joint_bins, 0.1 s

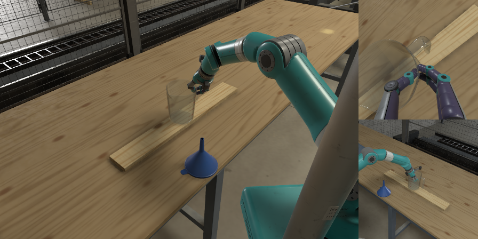R joints -27 53 65 -10 34 102, 617 280 145, 48 23 -85, 17 -97 -17, 0, tips 0 -6 121, 10 5 122, -10 6 122. Torso joints 522. Camera -286 363 709, 79 -1 -61, -4 -100 -2

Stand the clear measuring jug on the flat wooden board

128 128 128 128 128 128 0 128 121 130 128 133 130 128 134 130 128
